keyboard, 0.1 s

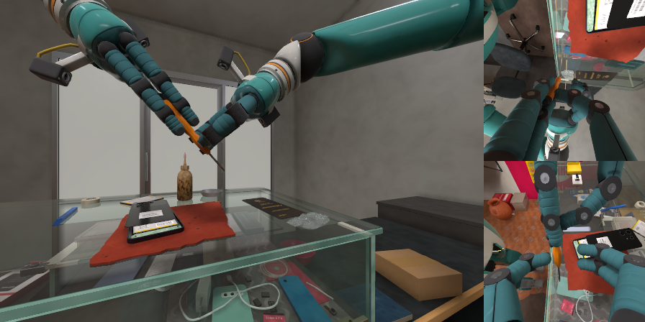R -60 -21 220, -70 67 -26, -37 -2 93, 35, tips 0 -27 129, 12 25 131, -12 25 130. L -88 -57 219, 65 75 14, -31 9 95, 0, tips 0 -6 136, 12 -23 157, -12 -16 157. Base. Head -22 0. Camera 114, 0 0 100, 100 0 0

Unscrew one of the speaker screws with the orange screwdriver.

-
